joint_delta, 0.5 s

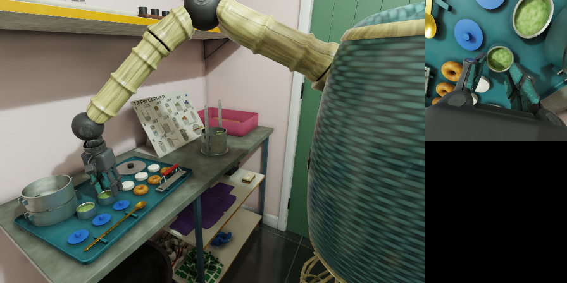R joints 121 -7 28 81 -36 -49 122, 814 76 47, 2 -10 -99, 96 27 -1, 50. Torso joints 609. Base. Camera 192 504 471, 42 -83 -37, -90 -44 -3

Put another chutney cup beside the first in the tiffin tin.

R554533502564495504505496 T501 B500500500
